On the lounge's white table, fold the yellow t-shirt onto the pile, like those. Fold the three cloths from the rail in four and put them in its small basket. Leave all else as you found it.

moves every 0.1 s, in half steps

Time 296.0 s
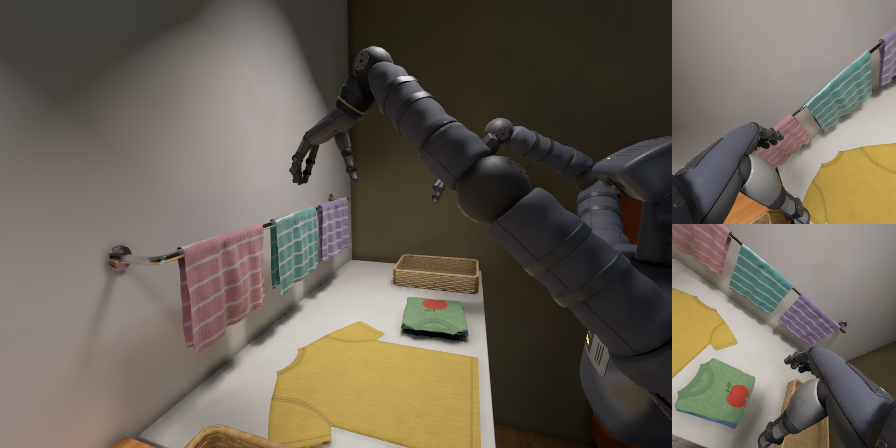C509 R589525503500600500409500541096t515488623i521606624m504606625r487607622l472604602e685510496 L496502428500600500591500459096t515512623i521394624m504394625r487393622l472396602e555506369

hold
hold
Le491498489
Le480496480
Re504492505 L499502498e475494474
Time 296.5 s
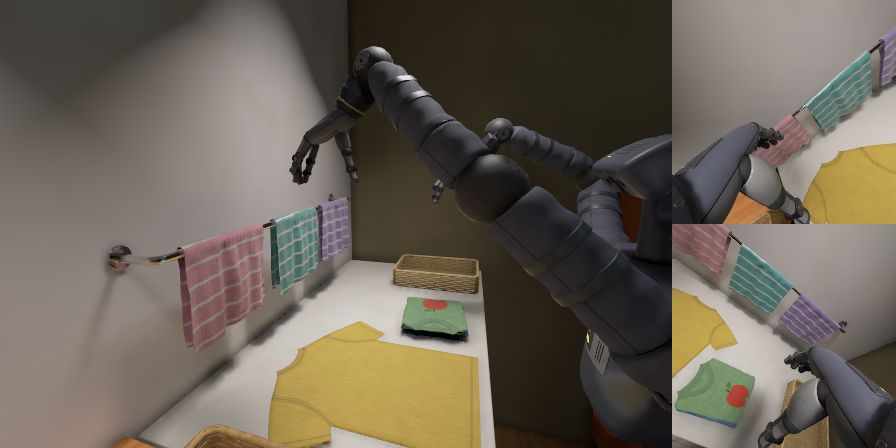C509 R589525503500600500409500541096t515488623i521606624m504606625r487607622l472604602e685509497 L496502428500600500591500459096t515512623i521394624m504394625r487393622l472396602e552505366

R499502498e505492506 Le474490472
Re506490508 Le473488470
Re507486510 Le472486471
Re508484512 Le471484469
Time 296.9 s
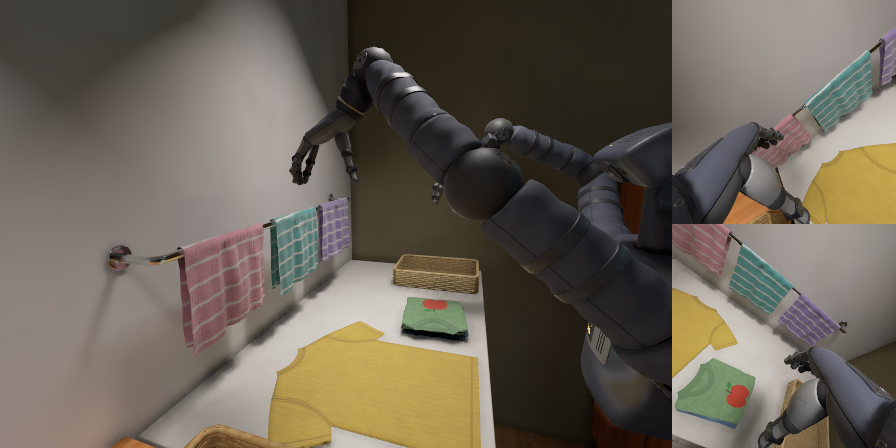C509 R589525503500600500409500541096t515488623i521606624m504606625r487607622l472604602e686507498 L496503428500600500591500459096t515512623i521394624m504394625r487393622l472396602e548503361

Re508484512 Le472482471
Re508482512 L500502500e472482473
Re508482512 Le475480474
Re508482512 Le476480476
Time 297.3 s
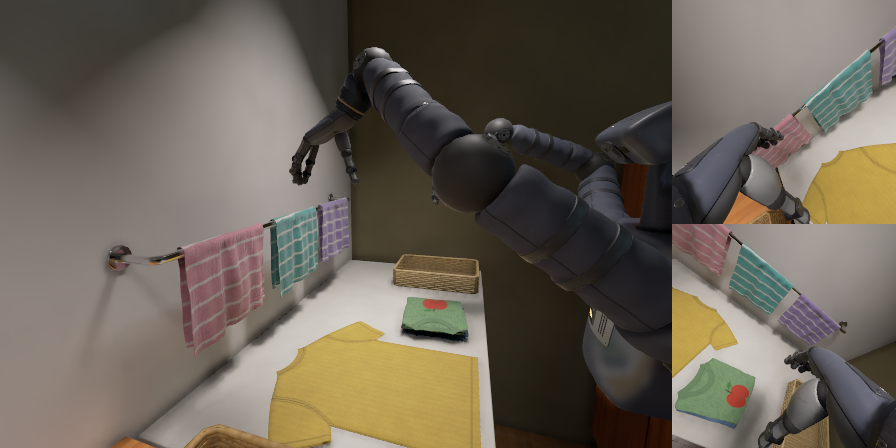C509 R589525503500600500409500541096t515488623i521606624m504606625r487607622l472604602e687503501 L496503428500600500591500459096t515512623i521394624m504394625r487393622l472396602e542499355

Re506482513 Le479480479
Re506482513 Le480480480
Re506482513 Le482480480
Re506484513 Le483480481
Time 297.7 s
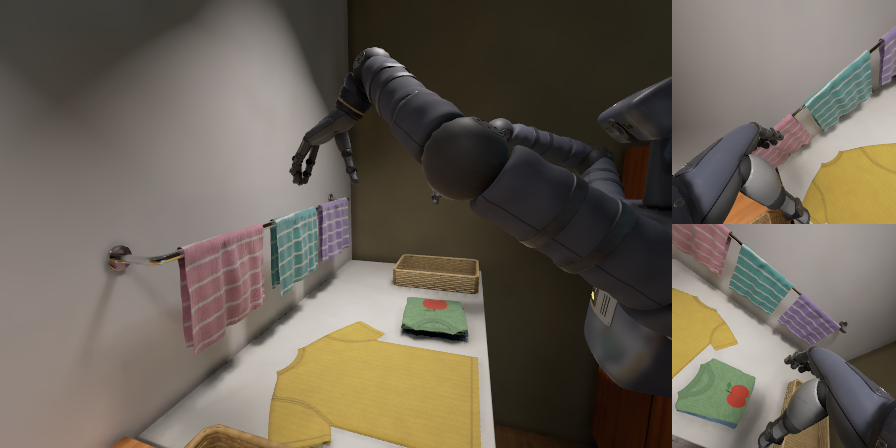C509 R589525503500600500409500541096t515488623i521606624m504606625r487607622l472604602e689499503 L496503428500600500591500459096t515512623i521394624m504394625r487393622l472396602e538494350

Re504484514 Le484480483
Re503484512 Le484478485
Re503484512 Le486478484
Re502486510 Le488480488
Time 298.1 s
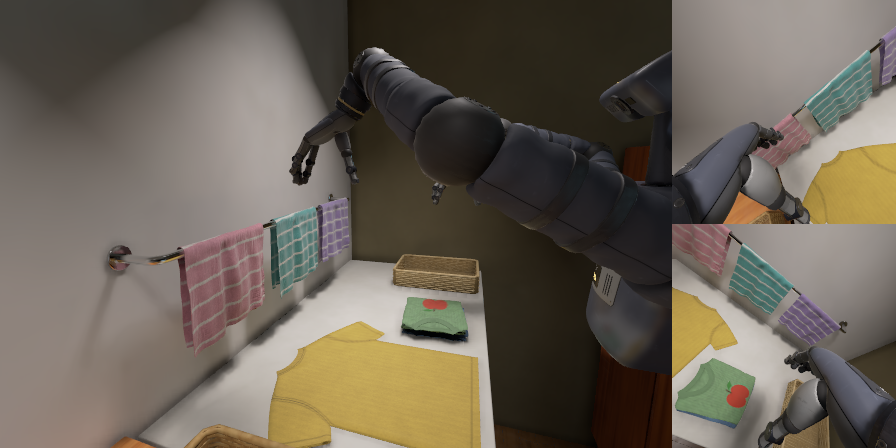C509 R589525503500600500409500541096t515488623i521606624m504606625r487607622l472604602e689496506 L496503428500600500591500459096t515512623i521394624m504394625r487393622l472396602e535490347

Re501488508 L499498498e491482489
Re501492508 L500498500e492486493
R500498500 Le494490496
hold
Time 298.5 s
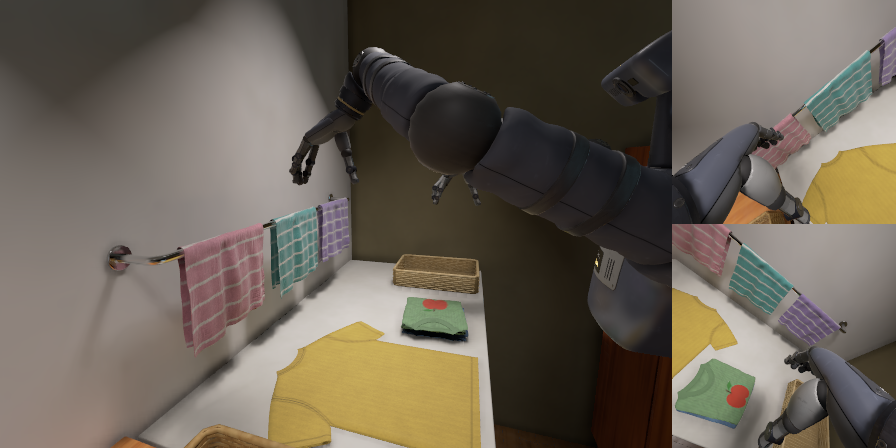C509 R589525503500600500409500541096t515488623i521606624m504606625r487607622l472604602e689494508 L496503428500600500591500459096t515512623i521394624m504394625r487393622l472396602e533487345

R500498500e501496502 Le498494496
hold
hold
hold
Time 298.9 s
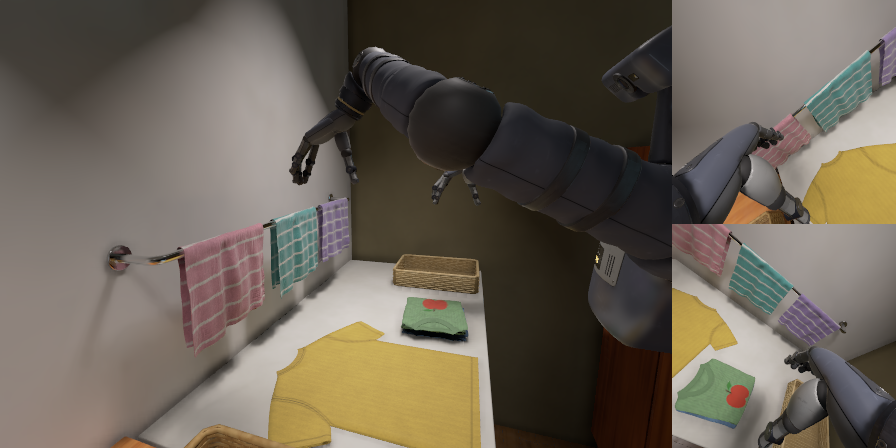C509 R589525503500600500409500541096t515488623i521606624m504606625r487607622l472604602e689494508 L496503428500600500591500459096t515512623i521394624m504394625r487393622l472396602e533486345

hold
hold
R500500504
R498504514497504503500
R494512525494506505500
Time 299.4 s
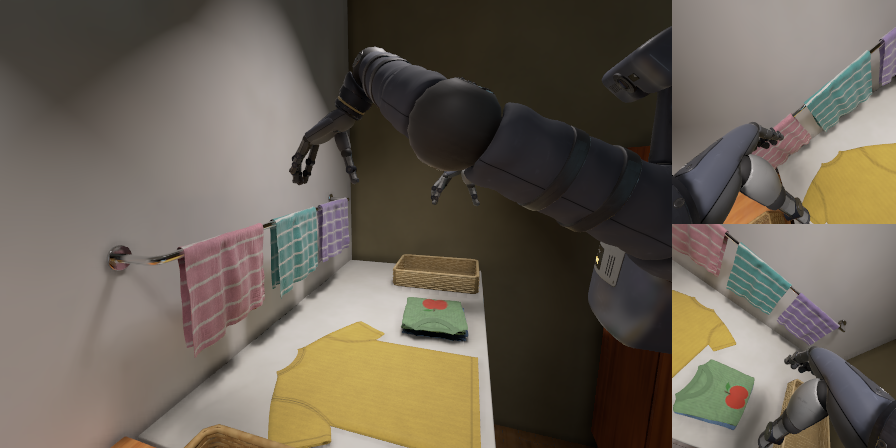C509 R589526505499600499410499543096t515488623i521606624m504606625r487607622l472604602e689495509 L496503428500600500591500459096t515512623i521394624m504394625r487393622l472396602e533486345

R491520537493510508500
R486530546491512509500e492556521
R479542551489512509500e487572525
R474556554488514508500e477578526
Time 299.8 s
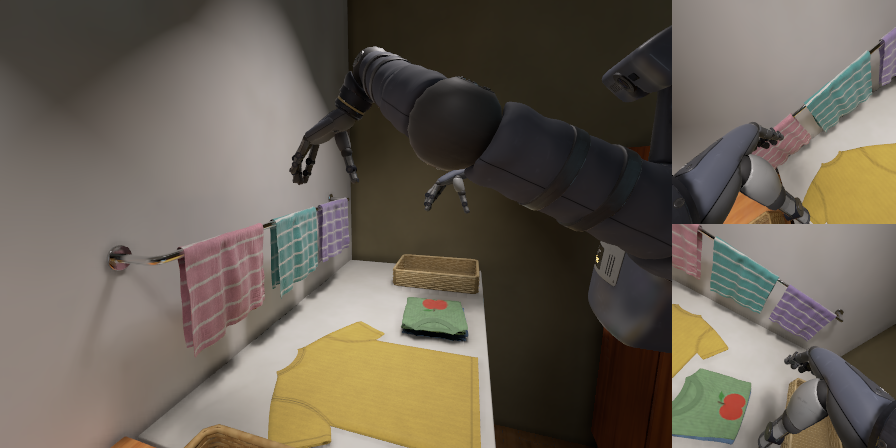C509 R585533515492599491413498550096t515488623i521606624m504606625r487607622l472604602e688506513 L496502428500600500591500459096t515512623i521394624m504394625r487393622l472396602e533486345

R465568553487514506500e468584526
R455580547486512504500e459592525
R444592536486512504500e448594521
R430602521487510501500e435592516
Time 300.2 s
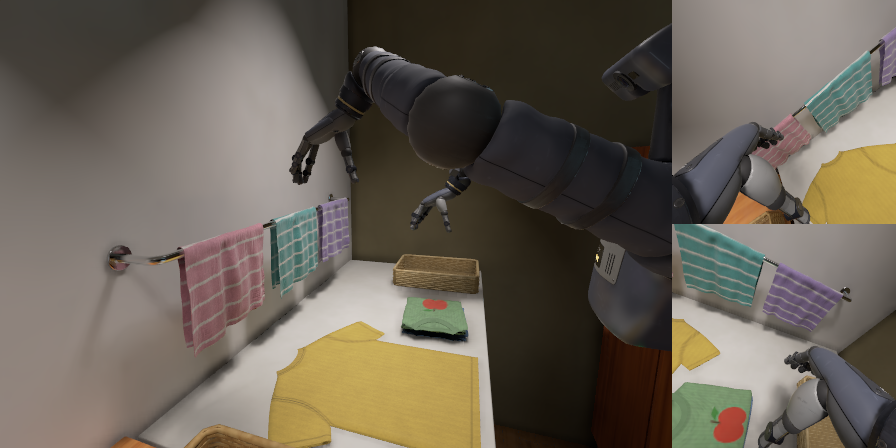C509 R574552523488597481419501558096t515488623i521606624m504606625r487607622l472604602e679525518 L496503428500600500591500459096t515512623i521394624m504394625r487393622l472396602e532486345

R418606504493504499500e420590512
R410606486496500495500e410582506
R402602468499498494500e401572499
R399594451504494494500e396562492
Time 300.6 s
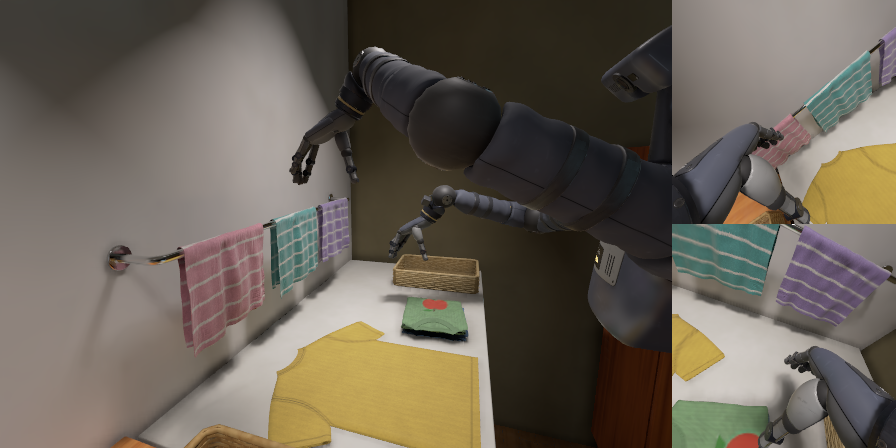C509 R555574519492597478418507557096t515488623i521606624m504606625r487607622l472604602e660543519 L496502428500600500591500459096t515512623i521394624m504394625r487393622l472396602e533486345

R398584439506490495500e395552486
R400572429511488495500e397540481
R407558426515488495500e399528476
R416546426515486495500e407520474
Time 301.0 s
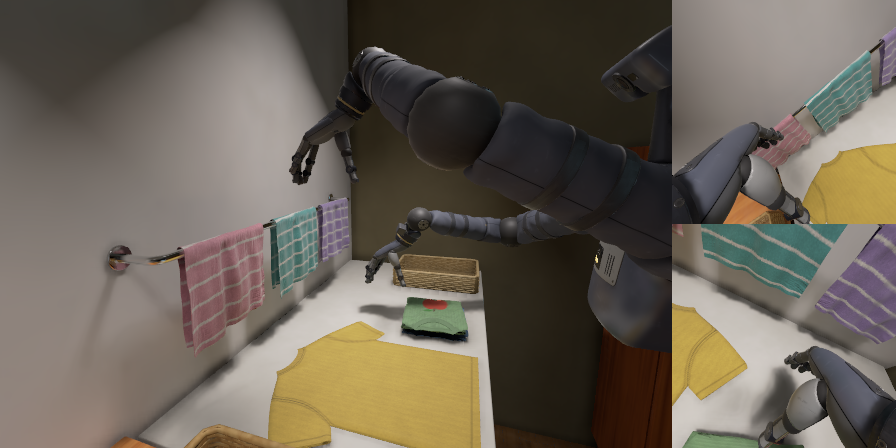C509 R535589504498599485414506551096t515488623i521606624m504606625r487607622l472604602e638552514 L496502428500600500591500459096t515512623i521394624m504394625r487393622l472396602e533486345

R425534431516486497500e415512473
R436526437517488499500e429508473
R449516446515490500500e444502477
R461512458512492501500e457500482
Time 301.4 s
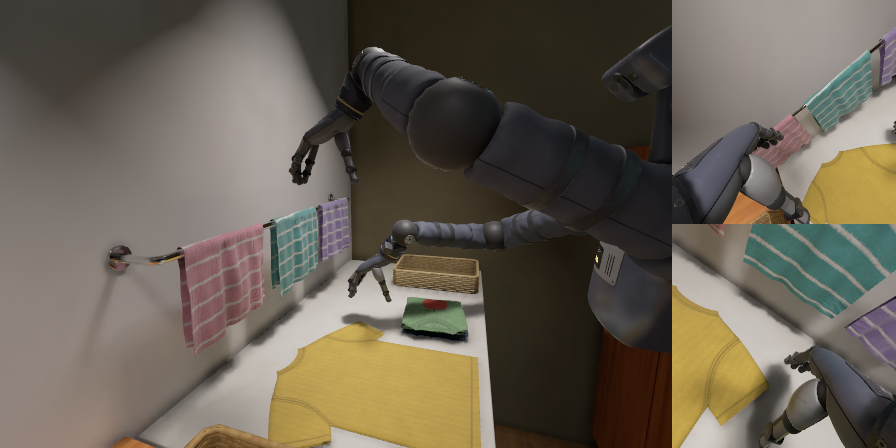C509 R522594492501600497410502543096t515488623i521606624m504606625r487607622l472604602e622554508 L496503428500600500591500459096t515512623i521394624m504394625r487393622l472396602e533486345

R473506470510494502500
R485502482
hold
hold
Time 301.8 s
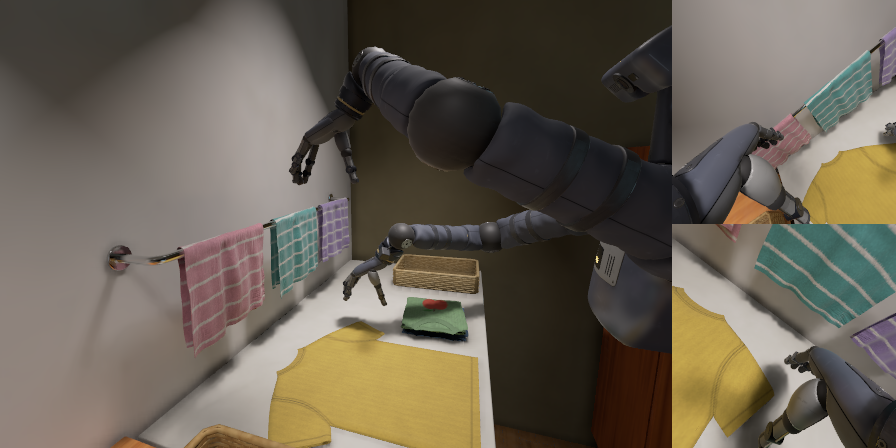C509 R519595489500600500409500541096t515488623i521606624m504606625r487607622l472604602e618554506 L496503428500600500591500459096t515512623i521394624m504394625r487393622l472396602e533486345

hold
hold
R500502500t500501500i500499500m500499500r500499500 L513514501500502500500t500499500i500501500r500501500l500501500
R500504500i500499500m500499500r500498500l500498501 L529530502500504500500t500493502i500503501m500502500r500504500l500503502
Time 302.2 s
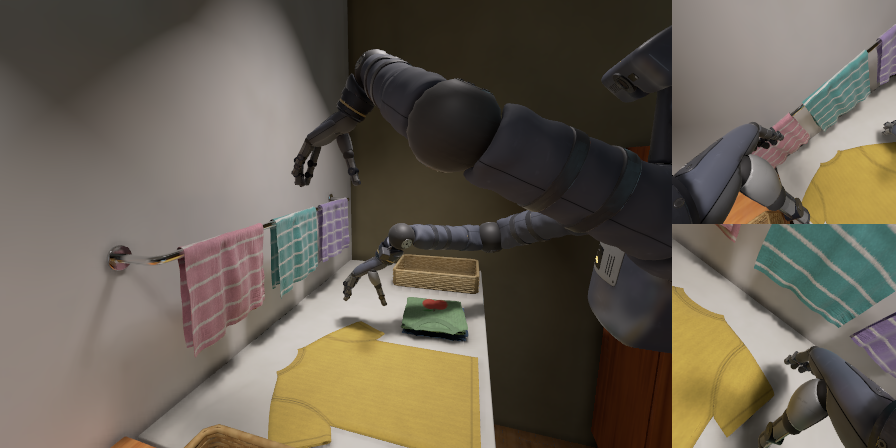C509 R519595489500600500409500542096t515489623i521605624m504606625r487606622l472604602e618554506 L498505428500600500591500458096t515511623i521395624m504394625r487394622l472397603e532486344

R500504500t500506502i500497501m500498500r500498500 L546548504500506500500t500497501m500503500r500503500l500502501
R499506498t500503501m500496500r500497500l500498501 L555560506500508500500t500490502i500506502r500506500l500504502
R497508499 L562566505500510500500t500483503i500510503m500504501
R498508501t500502500i500497500m500496500r500496500 L562568507499510498500t500496500i500505500m500505500r500505500l500503502
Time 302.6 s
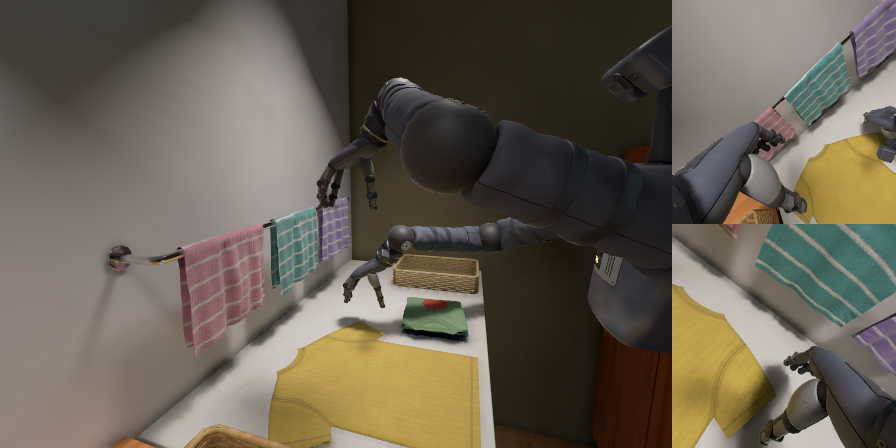C509 R519596489500600500409500542095t515492624i521602625m504602625r488603622l472602603e618555506 L510517430499600500588501453082t515498626i521403627m504398626r488400622l473404606e530492340

R500506500t500504501i500497501m500500501l500498501 L562568507499510498500t500501499i500500499r500504500e491522491
R500506500t500510502i500495501m500499500r500496500l500497502 L562568507499510498500i500498498m500504499r500505500l500502501e493520494
R500508500t500503501i500499501m500499500r500498500 L562568507500510500500t500500499i500502499m500505500r500505500
R498508501t500509501i500495501m500496500r500497500l500497502 L561568508500510500500t500498499i500504500m500505500r500505500
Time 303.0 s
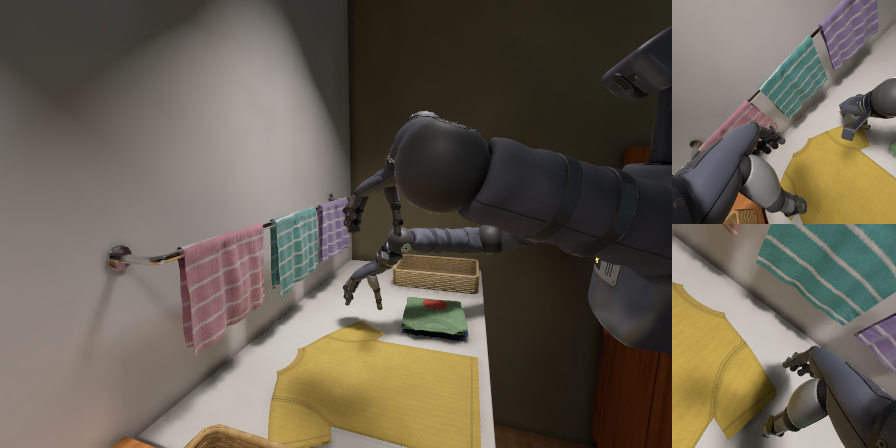C509 R519598489500600500409500542086t515499626i521599626m504601625r488599622l472599605e618556506 L523532432499600500584500446081t515501625i521405625m504404625r488406622l473405607e528497339

R497508499t500498499i500498499m500496500 L561568508499512498500t500497499i500505500m500505500r500505500l500503501
R497508499i500499499m500496500r500496500l500497502 L559568508499512498500t500496500i500505500m500505500r500505500l500504502
R500508500t500497499i500500499m500496500 L560570510500510500500t500494500i500505500m500505500r500505500
R500508500t500501499i500497499m500495500r500496500l501496502 L560572510500510500500t500494500i500505500m500509500r500505500l500508501e495524518
